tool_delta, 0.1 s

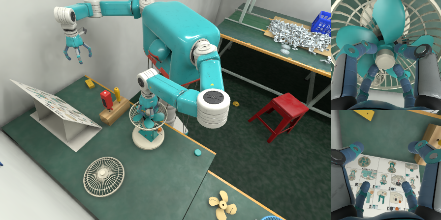R -428 582 816, -1 100 0, 39 0 -92, 89, tips 0 -51 123, 52 0 123, 0 51 123, -51 0 123. L -32 667 518, 1 100 0, 92 -1 39, 41, tips 0 27 123, 27 0 123, 0 -27 123, -27 0 123. Base. Camera 901, 6 78 63, 100 -8 0

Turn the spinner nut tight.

R500500500500500500501t500500500i501500500m500500500r499500500 L500500500500500445501t500500500i499500500m500500500r500500500 B500500500
